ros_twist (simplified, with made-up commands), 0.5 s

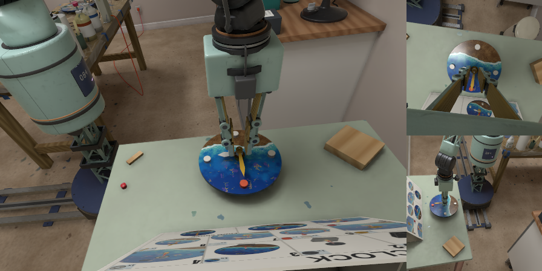R 684 -478 97, -1 0 -100, 100 -1 -1, 26. Camera 631 -840 493, -5 71 -70, 99 -3 -11

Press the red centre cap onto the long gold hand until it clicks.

twist: {linear: {x: -0.051, y: -0.005, z: 0.069}, angular: {x: -0.01, y: -0.02, z: 0.01}}
gripper: {position: 0.029}
